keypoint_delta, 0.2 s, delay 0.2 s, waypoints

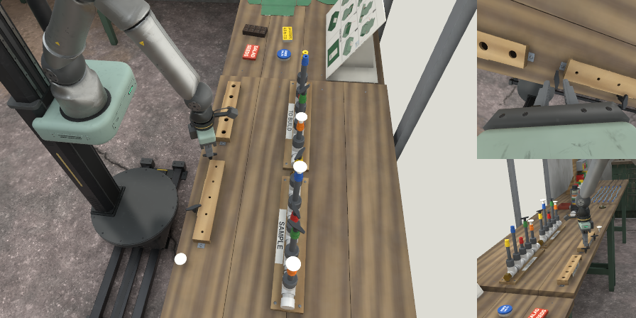R -140 900 684, 0 100 -1, 23 -1 -97, 25. Camera 959, -4 81 58, 100 5 0

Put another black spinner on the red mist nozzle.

R501522499500500499500500499
